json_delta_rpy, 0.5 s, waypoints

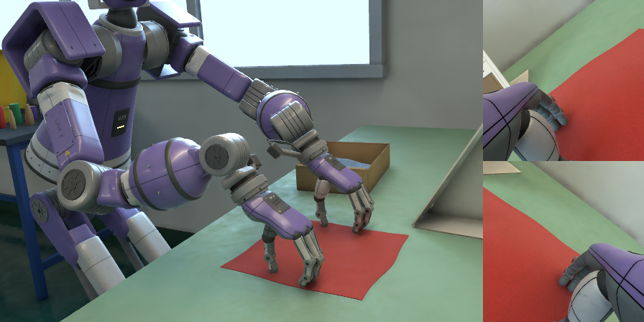R 623 -243 815, 0 0 -100, 100 -4 0, 52, tips 15 13 125, 21 80 125, 4 80 125, -12 81 122. L 630 -35 817, 0 0 -100, -100 4 0, 52, tips 15 -13 124, 21 -80 125, 4 -80 126, -13 -80 121. Base. Camera 988 -957 1228, -51 82 -27, 86 51 -8

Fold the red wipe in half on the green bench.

{"right": {"position": {"x": -0.7, "y": -0.5, "z": -4.3}, "rotation": {"roll": 0.0, "pitch": 0.2, "yaw": 0.0}, "thumb": {"thumb_x": 0.5, "thumb_y": 0.5, "thumb_z": -0.5}, "index": {"index_x": -0.5, "index_y": 0.6, "index_z": -0.1}, "middle": {"middle_x": 1.0, "middle_y": 1.0, "middle_z": 0.0}}, "left": {"position": {"x": 0.2, "y": 0.0, "z": -6.9}, "grip": 0.55, "thumb": {"thumb_x": 0.0, "thumb_y": 0.1, "thumb_z": 0.0}, "index": {"index_x": 0.0, "index_y": -0.4, "index_z": 0.0}, "middle": {"middle_x": 0.0, "middle_y": -0.1, "middle_z": 0.0}, "ring": {"ring_x": 0.0, "ring_y": -0.8, "ring_z": -0.1}}, "base": {"forward": 0.0, "left": -0.1, "turn_left": 0.0}}
